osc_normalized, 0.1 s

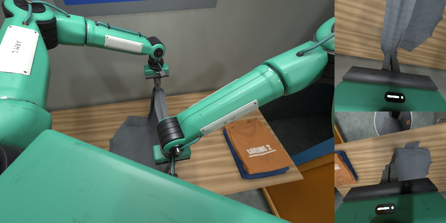R 278 67 1178, -4 -3 -100, -50 86 0, 3. L 624 263 1175, -5 -2 -100, -50 87 1, 4. Base. Head 20 54. Camera 126 28 1724, 54 20 -82, 34 -94 0

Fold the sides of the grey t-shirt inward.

[-0.007, 0.007, 0.001, 0.000, 0.000, 0.000, 0.89, -0.004, 0.006, 0.001, 0.000, 0.000, 0.000, 1.00, 0.006, -0.008, 0.000, 0.000, 0.000]
